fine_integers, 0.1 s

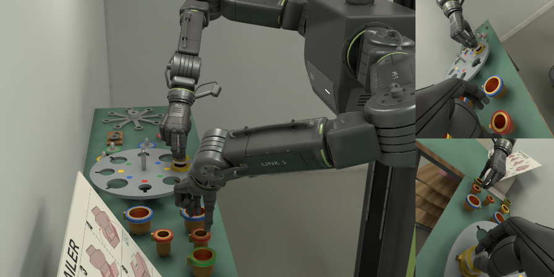R 449 0 879, 0 0 -100, 34 94 0, 4, tips 13 30 104, 20 46 105, 5 48 106, -9 36 47, -18 35 43. L 435 270 865, 0 0 -100, -30 95 0, 47, tips 12 -10 105, 20 -69 105, 5 -69 105, -8 -34 55, -18 -33 50. Base. Camera 539 1175 1419, -12 -91 -39, -99 13 1
44866,-44,87915,-5363,-30947,-15,393,1300,3036,10405,1956,4628,10528,470,4751,10552,-887,3583,4685,-1833,3487,4294,43489,26968,86502,4770,-31014,19,4656,1249,-977,10455,1993,-6913,10547,534,-6873,10505,-845,-3392,5542,-1816,-3294,4986,0,0,0

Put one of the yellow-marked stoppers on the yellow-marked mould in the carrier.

44980,35,87663,-5362,-30948,-28,0,1200,4337,9905,1856,4028,10228,470,3951,10152,-904,3604,4649,-1778,3407,4365,43374,26983,85816,4772,-31014,25,4678,1262,-946,10457,1971,-6923,10545,540,-6858,10507,-851,-3394,5553,-1780,-3363,4915,-1,-1,3
